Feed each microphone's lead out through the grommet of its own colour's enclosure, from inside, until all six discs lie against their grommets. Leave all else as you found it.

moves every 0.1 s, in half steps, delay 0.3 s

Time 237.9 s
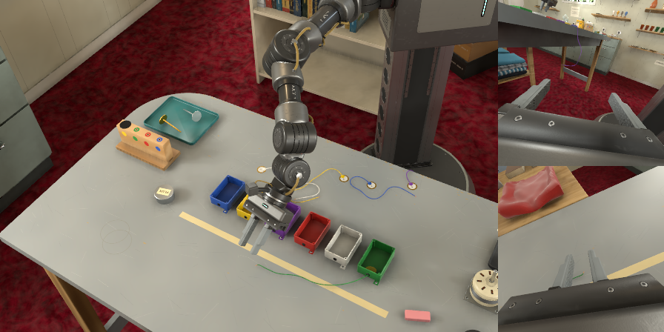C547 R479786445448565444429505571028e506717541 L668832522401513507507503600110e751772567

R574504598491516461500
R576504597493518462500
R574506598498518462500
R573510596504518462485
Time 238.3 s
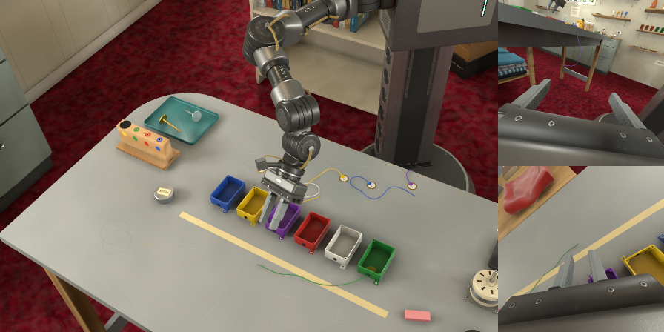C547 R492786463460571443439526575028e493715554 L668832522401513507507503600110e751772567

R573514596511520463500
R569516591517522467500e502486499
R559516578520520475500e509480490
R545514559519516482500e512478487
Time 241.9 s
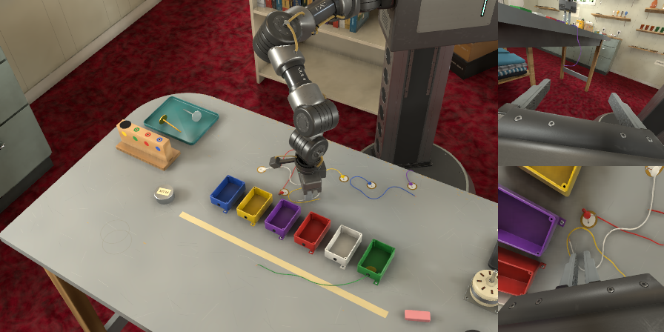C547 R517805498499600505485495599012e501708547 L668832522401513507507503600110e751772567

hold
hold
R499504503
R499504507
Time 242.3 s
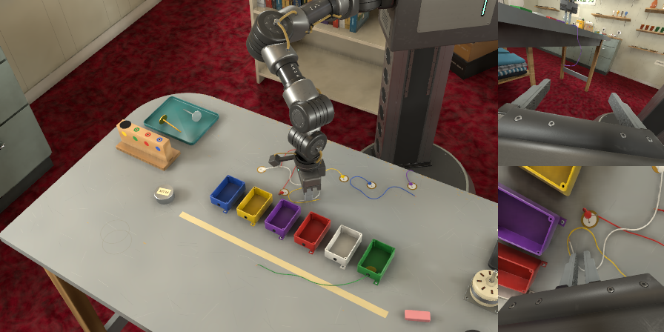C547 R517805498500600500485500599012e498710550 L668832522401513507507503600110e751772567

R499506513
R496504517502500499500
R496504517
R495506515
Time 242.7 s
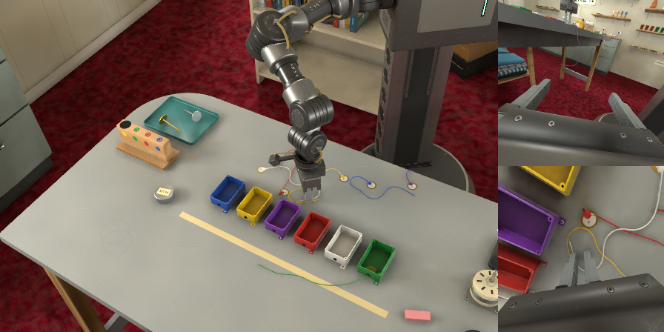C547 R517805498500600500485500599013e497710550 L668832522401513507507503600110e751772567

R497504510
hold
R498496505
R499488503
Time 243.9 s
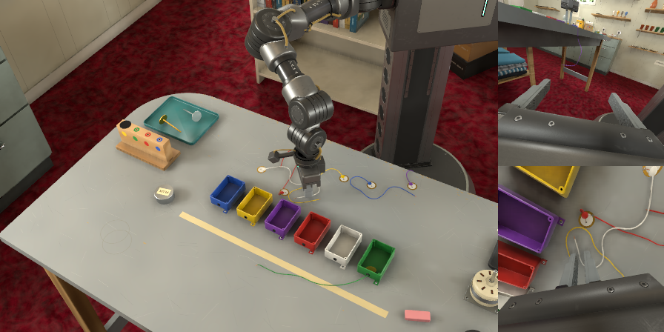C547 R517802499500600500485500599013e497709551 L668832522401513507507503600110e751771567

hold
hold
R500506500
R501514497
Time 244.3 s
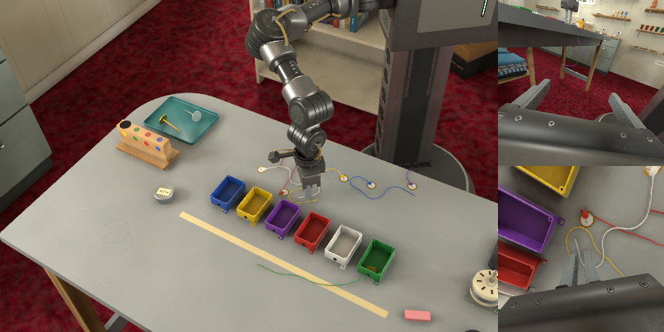C547 R517802499500600500485500599013e497709551 L668832522401513507507503600110e751771567

R501516497
R501514497
hold
hold
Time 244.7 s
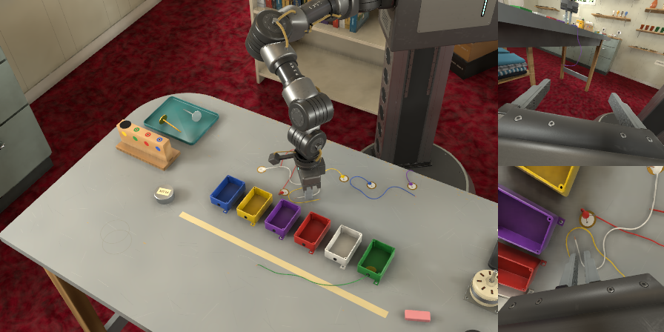C547 R517804498500600500485500599013e497709550 L668832522401513507507503600110e751771567

hold
R501502502500500500487
hold
hold
R498502501
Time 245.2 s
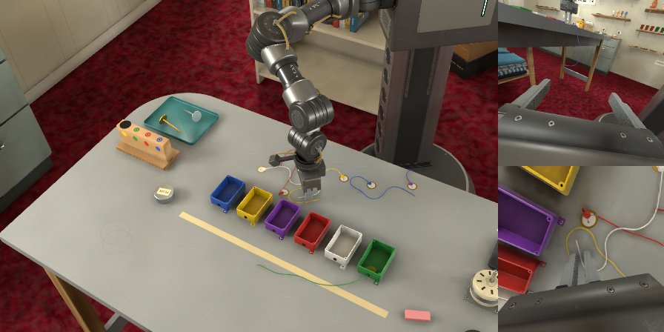C547 R517805498500600500485500599013e498710550 L668832522401513507507503600110e751771567

R497500499
R497484499
R500466500
R501448502
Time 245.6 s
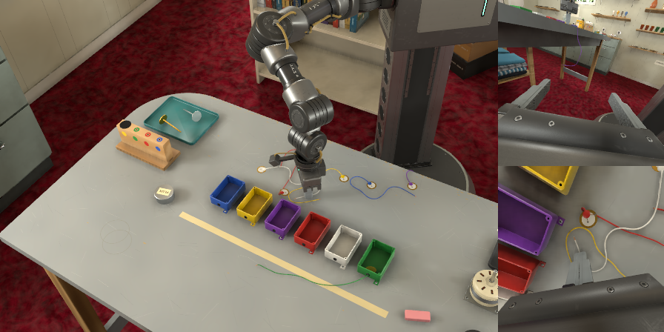C547 R518805498500600500485500599000e497710550 L668832522401513507507503600110e751771567

R501442502
R500452500
R500470500
R500486500e503486501
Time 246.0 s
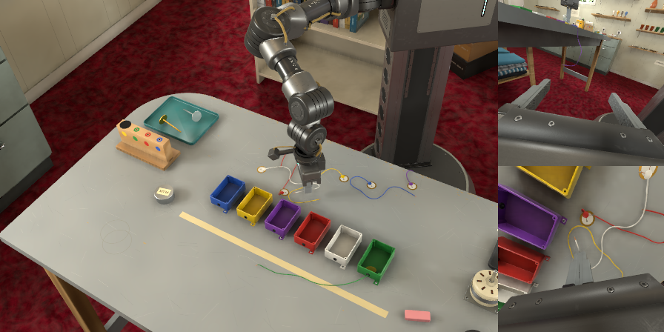C547 R517798498500600500485500599000e497707551 L668832522401513507507503600110e751771567

R502494499
hold
hold
R498500501
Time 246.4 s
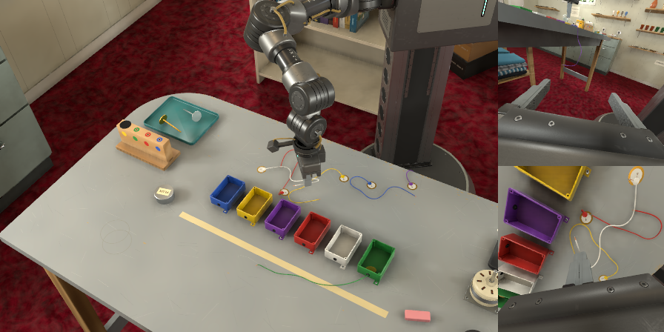C547 R517792498500600500485500599000e497704552 L668832522401513507507503600110e751771567

hold
hold
hold
R494482507494494502500
R488464513490488506500
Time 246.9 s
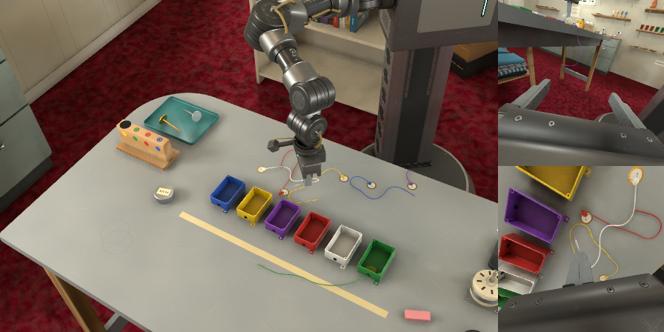C547 R517792498500600500485500599000e497703552 L668832522401513507507503600110e751771567

R479440523483480511500
R473424530478474515500
R469412536477470518500e455468576
R467406537476468520500e462464578
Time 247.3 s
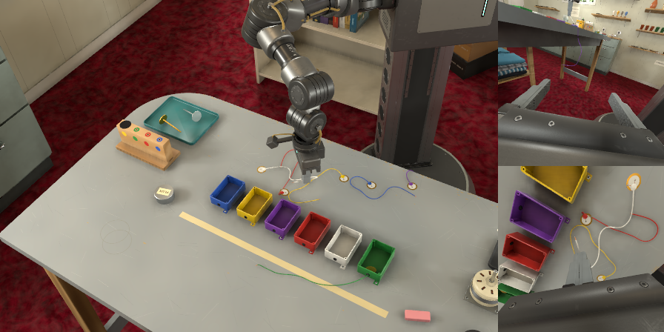C547 R516788499498600497481503598000e495701555 L668832522401513507507503600110e751771567

R468404532477466524500e470462575
R469402530480466525500e478462569
R471400525485466528500e490448562
R474400521488466529500e500442558
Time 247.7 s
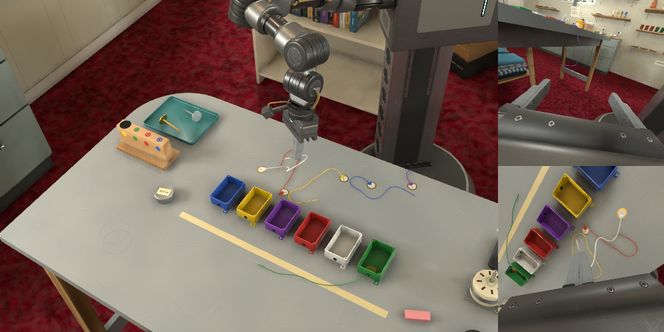C547 R510771506488597479460515591000e486695570 L668832522401513507507503600110e751772567

R485408510488468529500e506444547
R496420501490468528500e509454533
R518440486490468523500
R538460472491468521500
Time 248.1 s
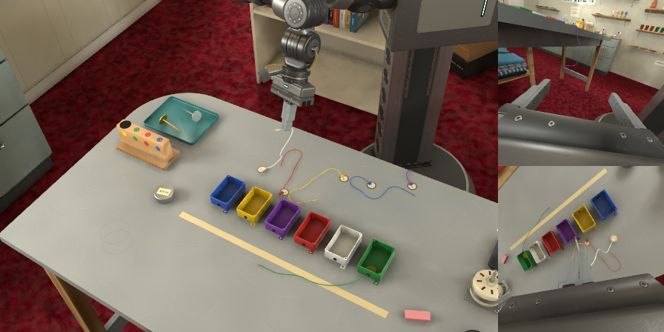C547 R504751512478590463436516576000e483686584 L668832522401513507507503600110e751772567

R559482455491468516500
R576498443490468513500
R586510440490470508500
R586514442491472506500
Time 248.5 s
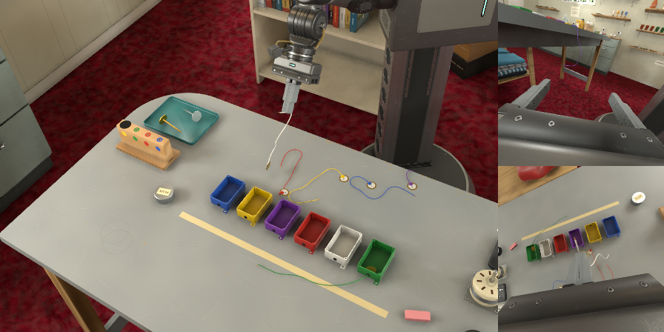C547 R507738510473582450419508558000e486678587 L668832522401513507507503600110e751772567

R579516449493476503500
R566516456494482502500
R546512471497488499500
R529506482
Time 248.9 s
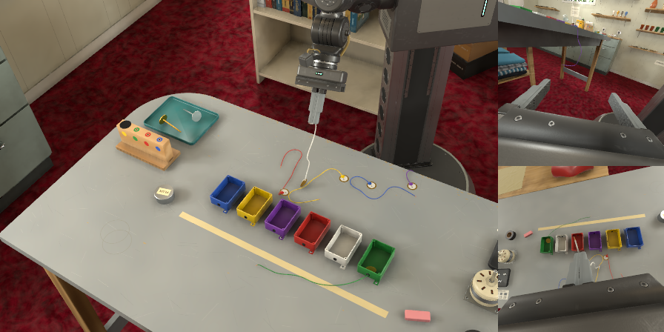C547 R523738498479577440408504539000e493673577 L668832522401513507507503600110e751772567

R514504492499496498500
R506502498e497510493
hold
hold
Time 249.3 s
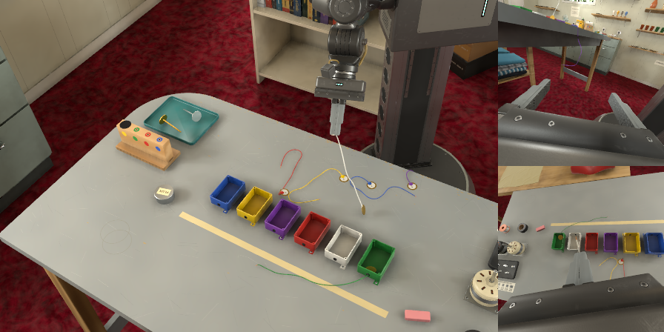C547 R534741491484576437405505530000e498673569 L668832522401513507507503600110e751772567

hold
hold
hold
hold
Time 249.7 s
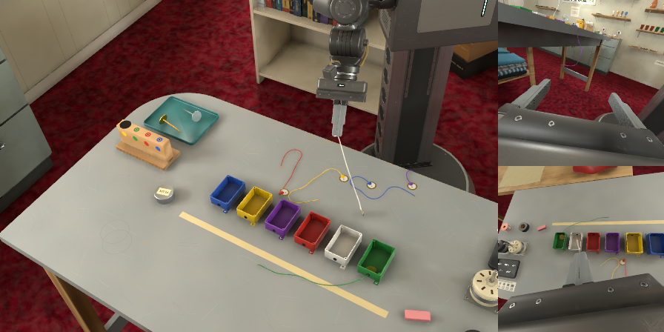C547 R534741490484576436404505529000e498674568 L668832522401513507507503600110e751771567

hold
hold
hold
hold
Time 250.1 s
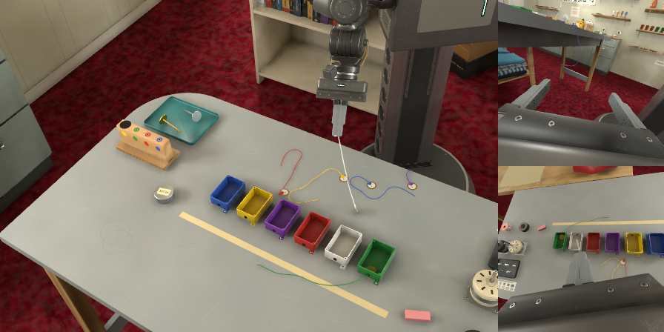C547 R535741490485576436404505529000e498674568 L668832522401513507507503600110e751771567

hold
hold
hold
hold
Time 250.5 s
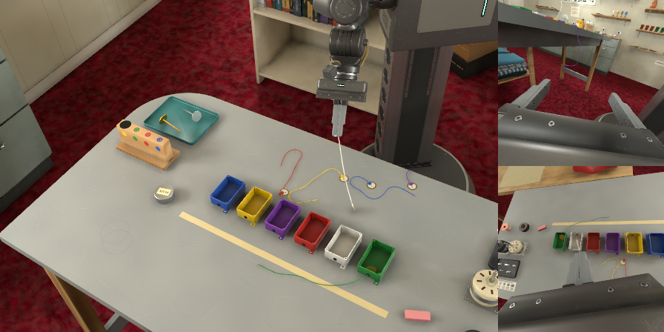C547 R535741490485576436404505529000e498674568 L668832522401513507507503600110e751771567

hold
hold
hold
hold
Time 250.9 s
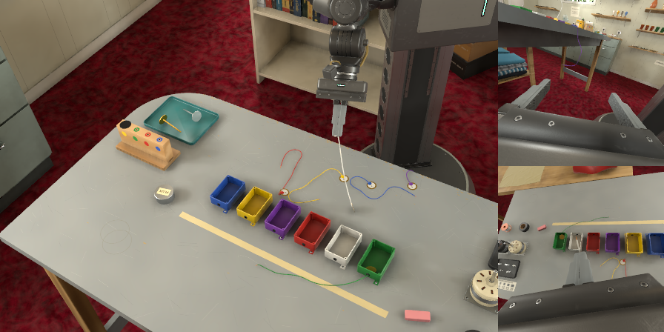C547 R535741490485576436404505529000e498674568 L668832522401513507507503600110e751771567

hold
R516502487497500497500
R535506473495500493500
R550512458494500490500e523518456
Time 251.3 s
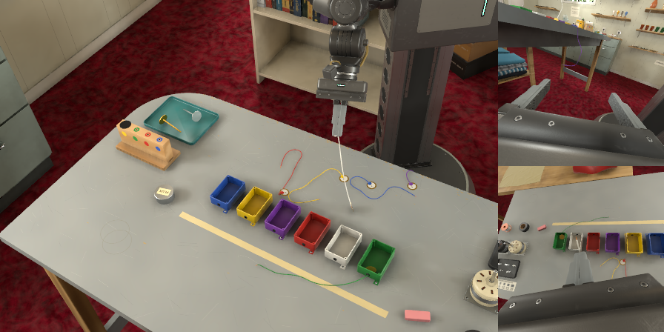C547 R535741490485576436404505529000e498674568 L668832522401513507507503600110e751771567

R556518447493500488500e527524448
R538528439496502489500e524528452
R514538434497504493500e519534456
R487552430500506496500e505556459
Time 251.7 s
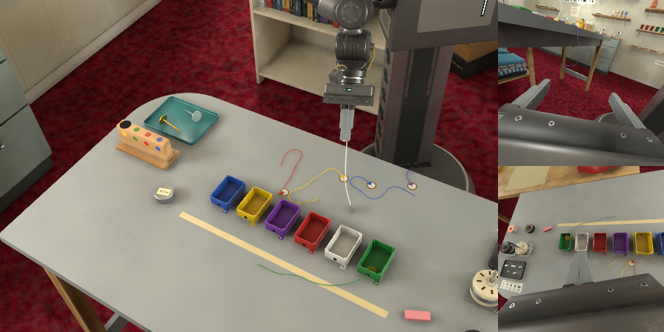C547 R541742485488574434405509529000e501675564 L668832522401513507507503600110e751771567

R470562426501506497500e501562461
R461572425505508496500
R463576429507510497500
R466578436511512500500
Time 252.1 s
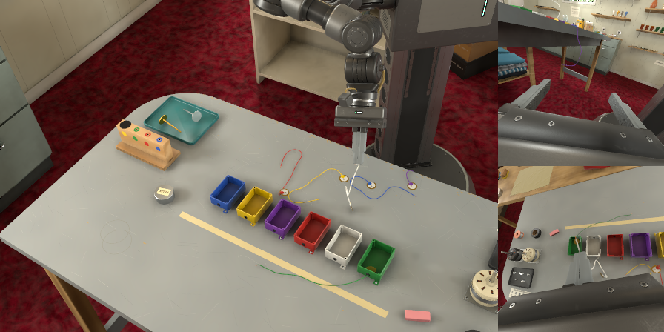C547 R545750472490574433406515531000e505683554 L668832522401513507507503600110e751772567

R467580440511512500500
R469582444513512499500
R469580445513512501500
R474570457513510499500e546552458
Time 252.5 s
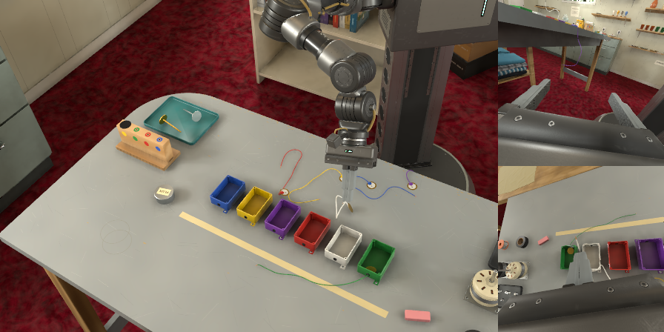C547 R537765458487578439409515539000e509693545 L668832522401513507507503600110e751771567

R483558473514506497500e534546471
R493542503514502488500
R504530531516498476500
R513532555523494461500
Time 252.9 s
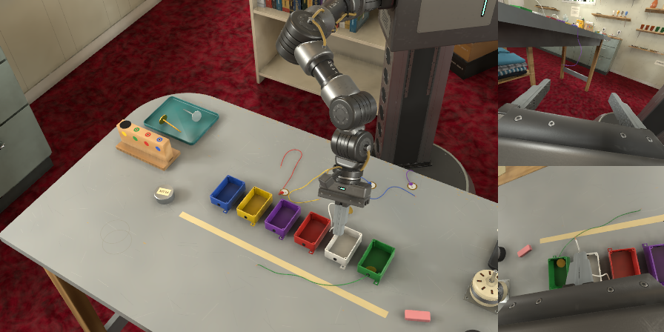C547 R532781447483583447413512547000e518704535 L668832522401513507507503600110e751771567

R523538562528490452500
R528544547528490452500
R528548527525492460500
R525548507520494475500
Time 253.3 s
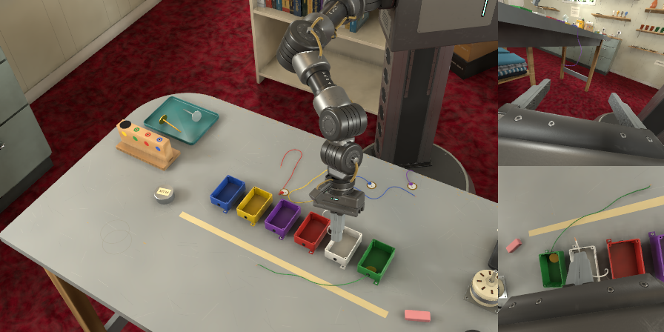C547 R532790451497591459415519548000e515709536 L668832522401513507507503600110e751771567

R516540496513496488500
R505526491
R498512490502500499500
R496502491
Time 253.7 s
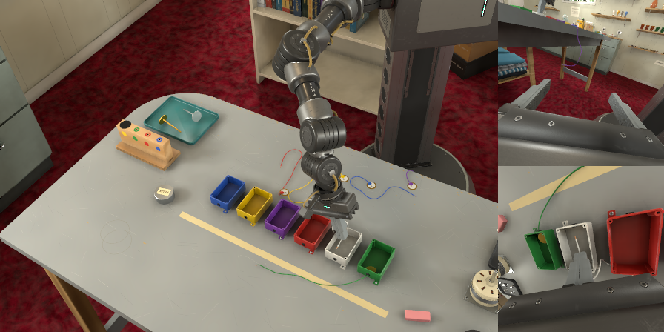C547 R537799458525594475419534548000e515716535 L668832522401513507507503600110e751771567

hold
R497502499
hold
hold
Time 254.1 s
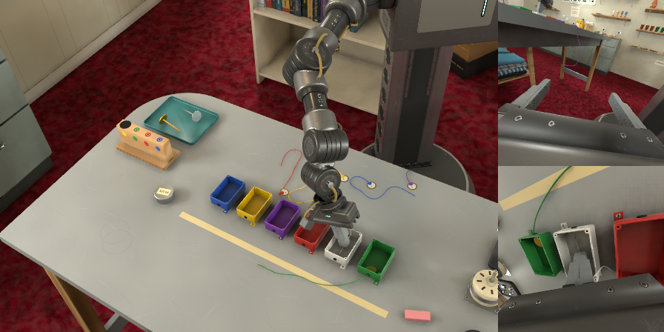C547 R538803456527594478420534549000e520719532 L668832522401513507507503600110e751771567

hold
hold
R497500499495500504500
R497498499490500506500
R496498500490500506500
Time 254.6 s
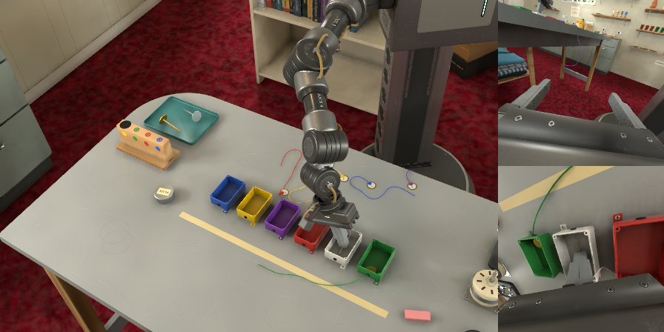C547 R538803455527594478420534549000e520720532 L668832522401513507507503600110e751771567

R497498499491500506500
hold
hold
R500498500
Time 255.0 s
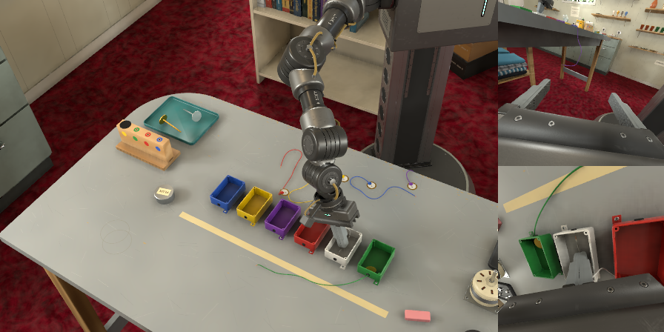C547 R537803455523593473418534547000e517719534 L668832522401513507507503600110e751772567

hold
hold
hold
hold
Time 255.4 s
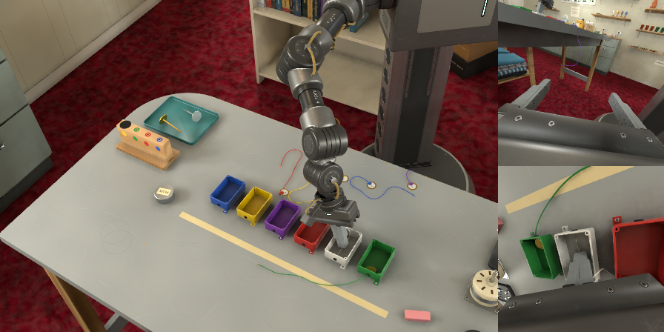C547 R537803455522593472418533546000e516719535 L668832522401513507507503600110e751772567

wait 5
R499500498502504499500
R499502498501506497500
R499502498
R497500499
R499498496
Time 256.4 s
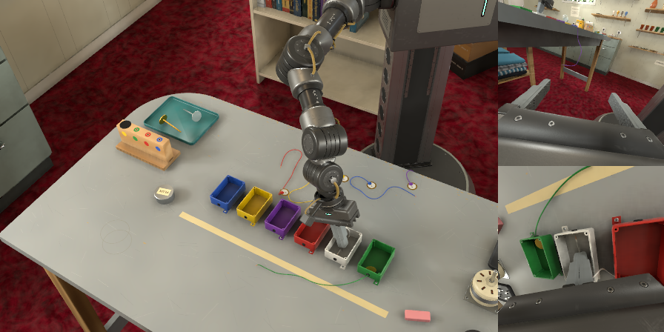C547 R537803455522593472418533547000e516719534 L668832522401513507507503600110e751772567

R499500496
hold
R497500497
hold
